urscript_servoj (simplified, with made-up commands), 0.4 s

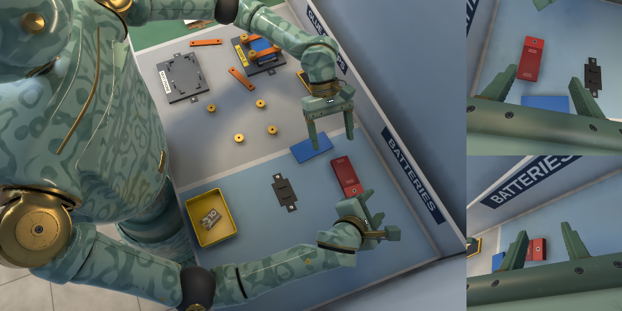R joints 49 13 -33 65 -136 58 -20, 670 -69 931, 54 62 -57, 47 -79 -41, 50. L joints 60 34 -59 84 -114 66 -52, 574 85 957, 25 -66 -71, -93 -36 0, 80. Torso joints 361. Base. Camera 421 -318 1753, -11 40 -91, 99 9 -8
right: servoj([0.8569, 0.2270, -0.5756, 1.1381, -2.3804, 1.0056, -0.3506])
right: rq_move(138)
left: servoj([1.0552, 0.5854, -1.0379, 1.4675, -1.9953, 1.1482, -0.9072])
left: rq_move(69)
set_torso([0.361])
set_base([0.000, 0.000, 0.0000])

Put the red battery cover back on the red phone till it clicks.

halt
